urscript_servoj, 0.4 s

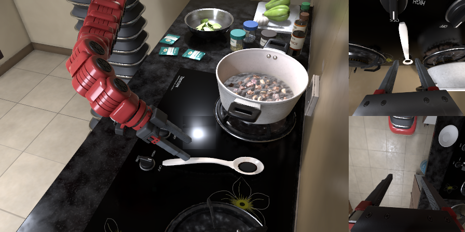R joints 7 37 -23 4 17 -40 46, 601 116 301, 0 0 -100, 0 100 0, 80. L joints 47 18 -17 10 -63 -31 77, 557 606 76, -17 69 -70, -97 -24 0, 46. Torso joints 796. Camera 1010 768 665, -66 -27 -70, -34 94 -4
servoj([0.1150, 0.6429, -0.4014, 0.0660, 0.2904, -0.6903, 0.7970]) # right
rq_move(0) # right
servoj([0.8182, 0.3195, -0.2883, 0.1813, -1.1040, -0.5324, 1.3364]) # left
rq_move(108) # left
set_torso([0.796])

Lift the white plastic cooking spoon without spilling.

servoj([0.1140, 0.6432, -0.4008, 0.0655, 0.2904, -0.6900, 0.7966]) # right
servoj([0.8203, 0.3305, -0.2536, 0.1485, -1.0435, -0.5013, 1.4094]) # left
rq_move(140) # left
